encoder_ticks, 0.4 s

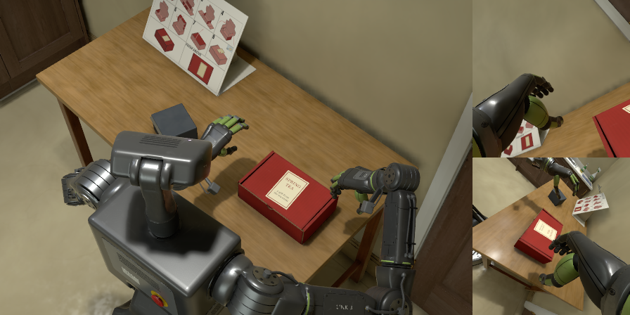R joints 53 43 -34 94 93 -93 -47, 470 -200 196, 1 1 -100, 7 100 1, 60, tips 15 9 125, 21 84 126, 4 84 125, -13 85 122, -27 87 109. L joints 6 42 -37 137 141 54 -112, 463 158 201, 81 -7 -58, -58 4 -81, 60, tips 15 -9 124, 21 -84 125, 4 -85 125, -13 -85 122, -28 -87 109. Torso joints 434. Base. Camera -356 -499 1497, 47 38 -80, 62 -79 -1
2654,2543,1658,3122,3107,992,1515,60,15,9,125,21,84,126,4,84,125,-13,85,122,-27,87,109,2112,2521,1626,3604,3647,2662,773,60,15,-9,124,21,-84,125,4,-85,125,-13,-85,122,-28,-87,109,434,0,0,2048

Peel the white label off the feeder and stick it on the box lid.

2655,2544,1659,3120,3109,988,1513,60,15,9,125,21,84,126,4,85,125,-12,84,122,-27,87,109,2111,2527,1631,3605,3650,2661,777,60,15,-9,124,21,-84,125,4,-84,125,-13,-85,122,-28,-86,110,434,0,0,2048
